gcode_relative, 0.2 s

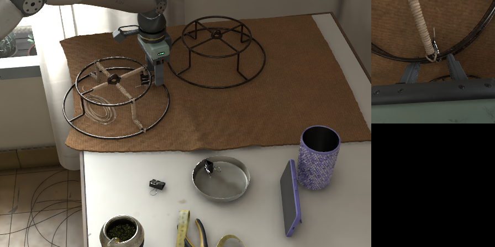R 595 336 50, 0 0 -100, -28 96 0, 51. Camera 542 -939 1090, 7 72 -69, 99 -11 -1

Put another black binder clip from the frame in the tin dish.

G91 G1 X-0.4 Y-0.2 Z-6.6
